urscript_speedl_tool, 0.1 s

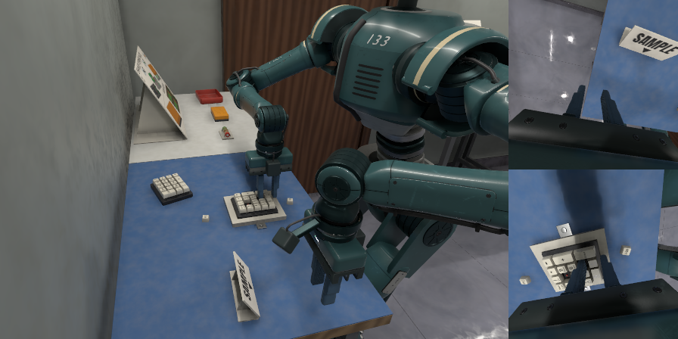R 47 500 743, 1 100 -1, 97 0 26, 27. L 122 433 377, 0 100 0, -26 0 97, 30. Base. Camera 540, 1 50 87, 100 -3 0

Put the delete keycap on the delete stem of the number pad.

speedl(in_tool([0.000, 0.000, 0.000, 0.00, 0.00, 0.00]), a=5) # right
rq_move(181) # right
speedl(in_tool([0.000, 0.000, 0.000, 0.00, 0.00, 0.00]), a=5) # left
rq_move(185) # left
set_base([0.000, 0.000, 0.00])
